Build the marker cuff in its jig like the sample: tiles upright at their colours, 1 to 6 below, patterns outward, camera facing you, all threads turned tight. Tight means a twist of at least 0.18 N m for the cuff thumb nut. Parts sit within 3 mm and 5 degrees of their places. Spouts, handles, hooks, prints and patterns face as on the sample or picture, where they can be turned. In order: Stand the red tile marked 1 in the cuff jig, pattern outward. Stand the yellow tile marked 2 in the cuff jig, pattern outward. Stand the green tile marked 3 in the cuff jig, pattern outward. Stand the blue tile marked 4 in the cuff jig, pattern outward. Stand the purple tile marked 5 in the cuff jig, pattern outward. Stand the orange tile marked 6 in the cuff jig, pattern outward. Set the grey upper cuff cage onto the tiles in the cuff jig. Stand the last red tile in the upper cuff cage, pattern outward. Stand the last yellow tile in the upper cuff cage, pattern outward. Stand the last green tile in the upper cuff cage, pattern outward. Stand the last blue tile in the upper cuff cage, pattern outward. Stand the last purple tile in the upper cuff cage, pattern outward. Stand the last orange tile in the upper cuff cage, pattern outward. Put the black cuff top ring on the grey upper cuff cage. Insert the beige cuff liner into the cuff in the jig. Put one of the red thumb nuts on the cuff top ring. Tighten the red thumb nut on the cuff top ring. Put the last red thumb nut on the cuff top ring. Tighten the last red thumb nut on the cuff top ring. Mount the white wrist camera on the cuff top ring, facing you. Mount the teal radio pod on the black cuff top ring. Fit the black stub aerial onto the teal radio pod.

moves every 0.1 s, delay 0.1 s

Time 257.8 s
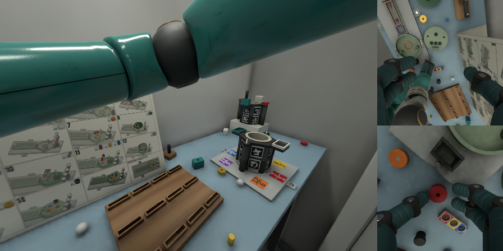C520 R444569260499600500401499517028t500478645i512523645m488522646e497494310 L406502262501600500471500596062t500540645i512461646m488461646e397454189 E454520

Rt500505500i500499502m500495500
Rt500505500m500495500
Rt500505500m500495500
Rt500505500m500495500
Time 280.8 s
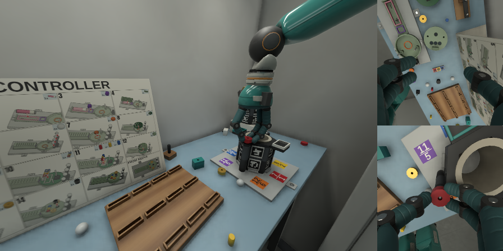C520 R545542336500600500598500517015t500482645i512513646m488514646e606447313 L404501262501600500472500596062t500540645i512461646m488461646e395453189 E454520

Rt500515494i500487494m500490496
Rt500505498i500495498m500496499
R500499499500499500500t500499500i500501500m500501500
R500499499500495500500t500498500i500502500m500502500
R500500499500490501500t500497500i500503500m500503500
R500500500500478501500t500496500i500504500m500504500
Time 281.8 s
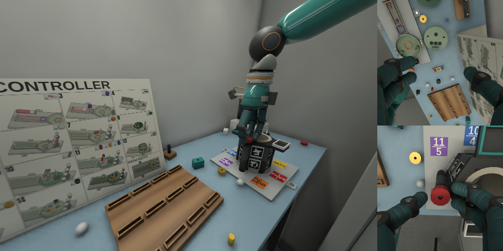C520 R546543338500600500569500573031t500475645i512524647m488523646e608447316 L406502262501600500471500596062t500540645i512461646m488461646e397454189 E454520

R500499500501444500500
R500500500501445500500
R500500500501445501500
R500500500501445501500
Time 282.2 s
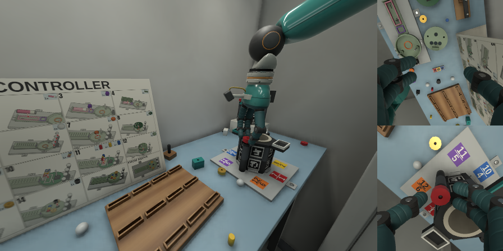C520 R546542338500600500491500600032t500475645i512524647m488524646e607447316 L406502262501600500471500596062t500540645i512461646m488461646e397454189 E454520

R500499501501445500500
R500500500501444500500
R500500500501444500500
R500500500501445500500
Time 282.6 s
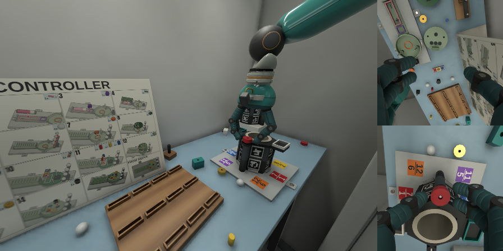C520 R546542338500600500420500560032t500475645i512524647m488524646e607447316 L406502262501600500471500596062t500540645i512461646m488461646e397454189 E454520

R500500500501445500500
R500500500501445500500
R500500500501445500500
R500500500501445500500
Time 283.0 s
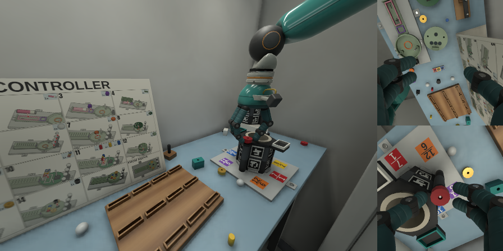C520 R546542338500600500402500480032t500475645i512524647m488524646e607447316 L406502262501600500471500596062t500540645i512461646m488461646e397454189 E454520

R500500500501444501500e502502499
R500500500501444501500
R500499500501445500500
R500500500501445500500
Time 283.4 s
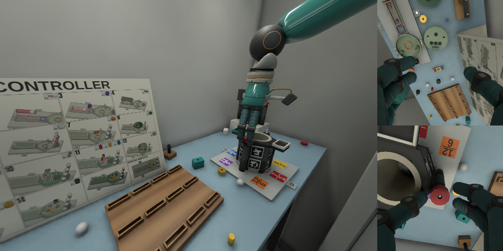C520 R546542338499600500450500413032t500475645i512524647m488524646e608447315 L406501262501600500471500596062t500540645i512461646m488461646e397454189 E454520

R500500500501445500500
R500500500501445500500
R500500500501445500500
R500500500501444500500
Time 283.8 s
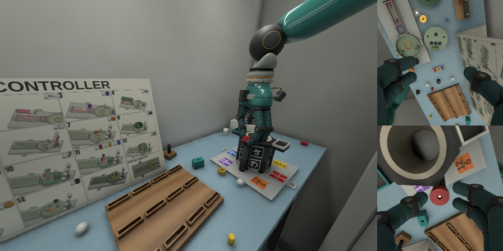C520 R546542338500600500531500405032t500475645i512524647m488524646e608447315 L406501262501600500471500596062t500540645i512461646m488461646e397454189 E454520

R500500500501448500500
R500500500501468500500
hold
hold
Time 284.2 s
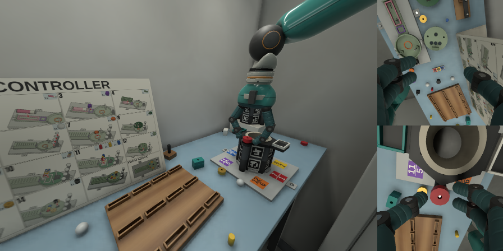C520 R546542338500600500580500440032t500475645i512524647m488524646e608447316 L406501262501600500471500596062t500540645i512461646m488461646e397454189 E454520

hold
R500501500500504500500t500504500i500495500m500496500
R500501500499510500500
R500501500499522500500t500504500i500495500m500496500
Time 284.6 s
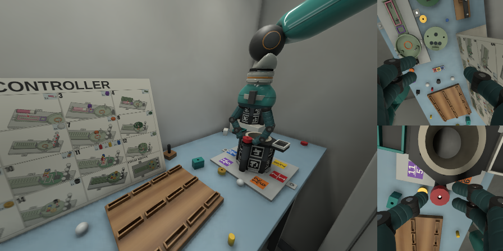C520 R546542338500600500577500436028t500477645i512522647m488522646e608447316 L406501262501600500471500596062t500540645i512461646m488461646e397454189 E454520

R500500500500536500500t500504500i500495500m500496500
R500500500500546500500t500499500i500495500m500496500
R500500500499552500500i500495500m500496500
R500500500499555500500i500495500m500496500
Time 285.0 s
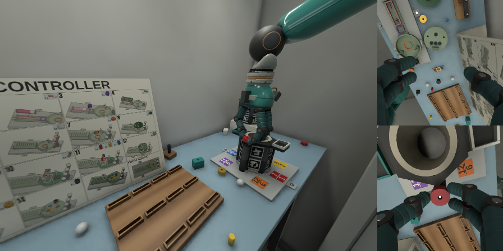C520 R546542338500600500529500404021t500479645i512516647m488518646e608447316 L406501262501600500471500596062t500540645i512461646m488461646e397454189 E454520

R500500500499555500500i500499500m500496500
R499500500499555500500i500501500m500496500
R499500501499555500500t500504499i500496499m500497499
R500500501499555500500t500513496i500489496m500492497
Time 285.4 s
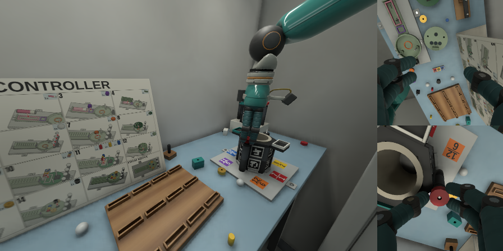C520 R546542338500600500448500415021t500477645i512515647m488515647e607447316 L406501262501600500471500596062t500540645i512461646m488461646e397454189 E454520

R500500501499556500500t500520492i500483493m500486494
R500500501499556500500t500519492i500483493m500485494e502503500
R500500500499555500500t500519492i500482492m500484493
R500499500499555500500
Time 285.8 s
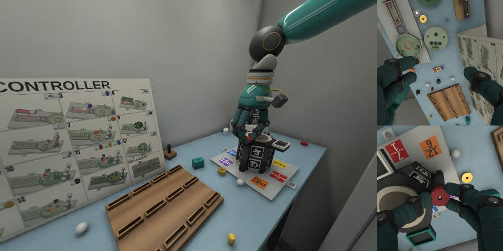C520 R546543338500600500402500482015t500481644i512513646m488513646e608447316 L406501262501600500471500596062t500540645i512461646m488461646e397454189 E454520

R501500500499555499500i500483493m500485494
R501500500499555499500
R501499500499556500500
R501499500499556500500
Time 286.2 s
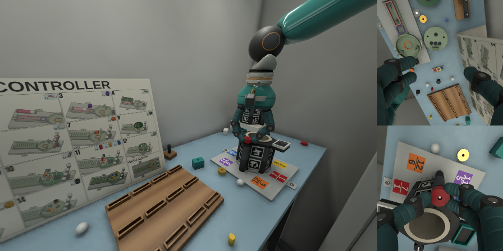C520 R546543338500600500421500561015t500481644i512513646m488513646e608448316 L406502262501600500471500596062t500540645i512461646m488461646e397454189 E454520

R501500500499555500500
R500500500499555500500
R501499499499555500500
R501499499499556500500
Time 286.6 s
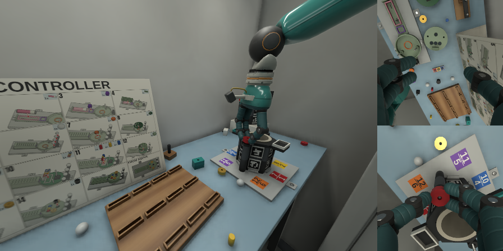C520 R546543338500600500493500600015t500481644i512513646m488513646e608447316 L406502262501600500471500596062t500540645i512461646m488461646e397454189 E454520

R500499499498556500500
R500499499498555500500
R500499499499555500500
R500499499499555500500
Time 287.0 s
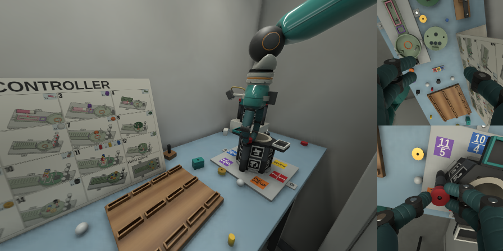C520 R546543338500600500570500571015t500481644i512513647m488513646e607447316 L406501262501600500471500596062t500540645i512461646m488461646e397454189 E454520

R500499499499551500500
R500499499499532500500
hold
R500499499500502500500t500517493i500484493m500487495
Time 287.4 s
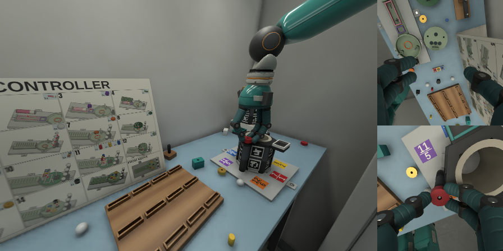C520 R546543338500600500598500519015t500481645i512513646m488513646e607447316 L406501262501600500471500596062t500540645i512461646m488461646e397454189 E454520

Rt500519492i500483493m500486494
hold
Rt500515495i500487495m500489496
Rt500505499i500495499m500496499
R499499499500498500500t500499500i500501500m500501500
R499500499500495500500t500498500i500502500m500502500
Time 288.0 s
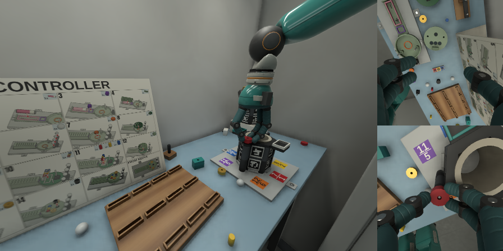C520 R545542336500600500598500518017t500480645i512514647m488513646e606446313 L404501262501600500472500596062t500540645i512461646m488461646e395453189 E454520

R500500499500490501500t500497499i500503499m500503499
R500500500500477501500t500496499i500503499m500504499
R500500500500464500500t500496500i500509499m500510500
R500500500501454500500t500498501i500509500m500508501
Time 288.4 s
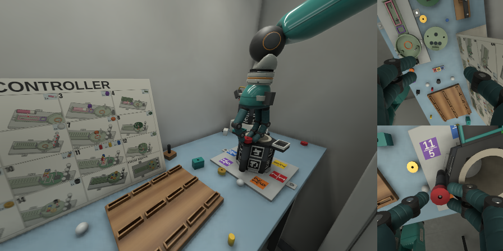C520 R546543338500600500590500544024t500476644i512518646m488517646e607447316 L406502262501600500471500596062t500540645i512461646m488461646e397454189 E454520

R500500501501448500500i500506500
R500499501501446500500i500502500
R500499500501445500500
R500500500501444501500
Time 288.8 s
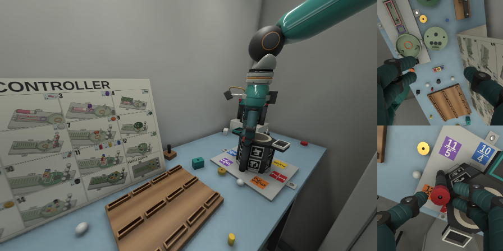C520 R546542338500600500532500595032t500475645i512525646m488524647e607447316 L406502262501600500471500596062t500540645i512461646m488461646e397454189 E454520

R500500500501445501500e502503499
R500500500501445500500
R499499500501445500500
R500500500501445500500
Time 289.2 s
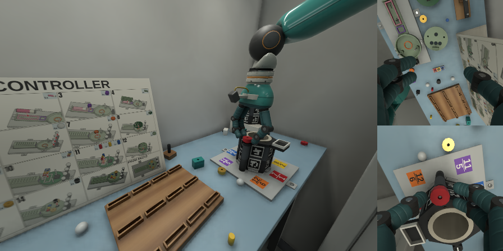C520 R546542338500600500450500587032t500475646i512525646m488524647e608447316 L406501262501600500471500596062t500540645i512461646m488461646e397454189 E454520

R501500500501445500500
R500500500501444500500
R500500500501444500500
R500500500501445500500
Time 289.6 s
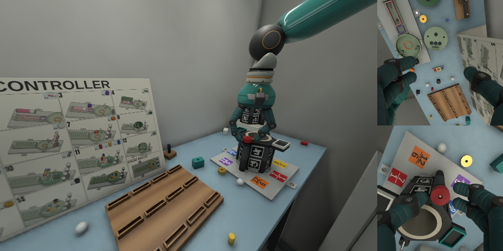C520 R546542338500600500402500520032t500475646i512525646m488524647e608447316 L406501262501600500471500596062t500540645i512461646m488461646e397454189 E454520

R500500500501445500500
R500500500501445500500
R500500500501445500500
R500500500500445500500
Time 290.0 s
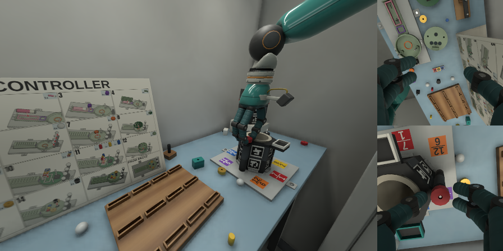C520 R546542338500600500419500441032t500475646i512525646m488524647e608447316 L406501262501600500471500596062t500540645i512461646m488461646e397454189 E454520

R500500500500445500500
R500500500501445501500
R500500500501444501500
R500500500501444500500
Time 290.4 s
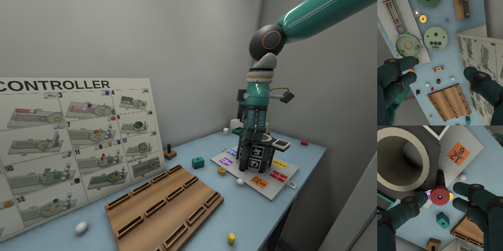C520 R546542338500600500490500400032t500475646i512525646m488524647e608447316 L406501262501600500471500596062t500540645i512461646m488461646e397454189 E454520

R500500500501445500500
R500500500501445501500
R500500500501449501500
R500500500501468500500
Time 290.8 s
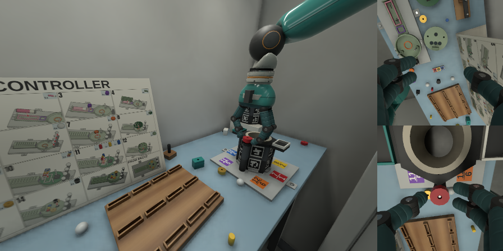C520 R546542338500600500567500426032t500475646i512525646m488524647e608447316 L406501262501600500471500596062t500540645i512461646m488461646e397454189 E454520

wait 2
R500500500500500500500
hold
Rt500504500i500496500m500496500
R500500500500504500500t500505500m500495500
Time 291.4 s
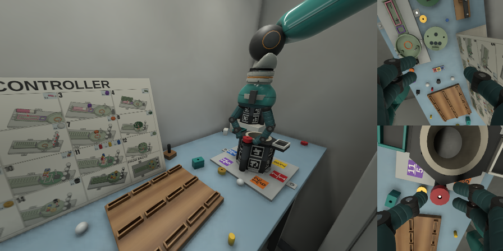C520 R546542338500600500580500440032t500475646i512525646m488524647e607447316 L406501262501600500471500596062t500540645i512461646m488461646e397454189 E454520

R500501500500510500500t500505500i500496500m500495500
R500501500500523500500t500505500i500496500m500495500
R500501500499536500500t500500499i500496500m500495500
R501501500499546500500t500499500i500496500m500495500
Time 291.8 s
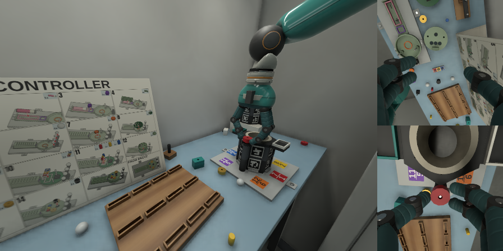C520 R546542338500600500562500422022t500480646i512520646m488518647e607447316 L406501262501600500471500596062t500540645i512461646m488461646e397454189 E454520

R501500500499552500500i500496500m500495500
R500500500499555500500i500496500m500499500
R500500500499555499500i500496500m500501500e501504501
R500500500499555499500t500501499i500501500m500498499
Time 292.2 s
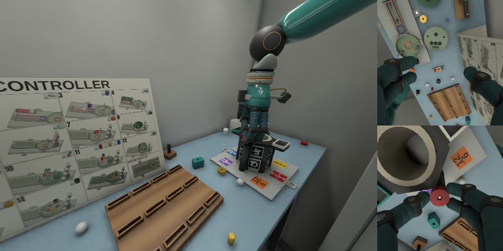C520 R546542338500600500488500401020t500478646i512515646m488516647e607447316 L406501262501600500471500596062t500540645i512461646m488461646e397454189 E454520

R499500500499555500500t500514495i500492497m500488496
R500500500499556500500t500526488i500482492m500478491
R500500501499556500500t500533482i500475488m500472486
R500499501499555500500t500531483m500472486
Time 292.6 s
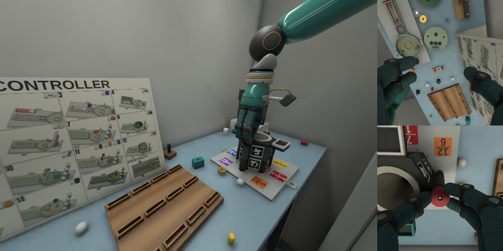C520 R546542338500600500418500443015t500482645i512513646m488515647e608447316 L406501262501600500471500596062t500540645i512461646m488461646e397453189 E454520

R499499501499555500500m500471485
R500499501499556500500
R500499501499556500500m500471486
R500499501499555499500
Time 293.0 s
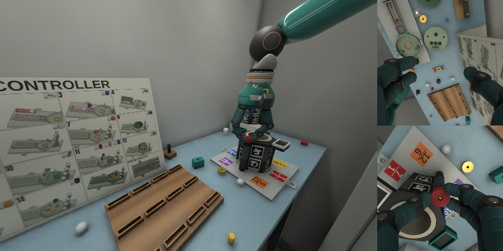C520 R546543338499600500403499524014t500482644i512512646m488515647e608447316 L406501262501600500471500596062t500540645i512461646m488461646e397453189 E454520

R500499501499555499500
R501499501499556500500
R501499500499556500500
R501499500499555499500
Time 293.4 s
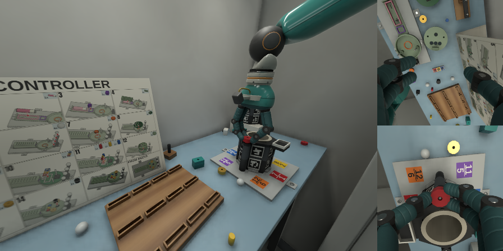C520 R546543338499600500453500588014t500482644i512512646m488514647e607447316 L406501262501600500471500596062t500540645i512461646m488461646e397453189 E454520

R501499500499555499500
R501499500499556500500
R501499500499556500500
R501499499498555500500
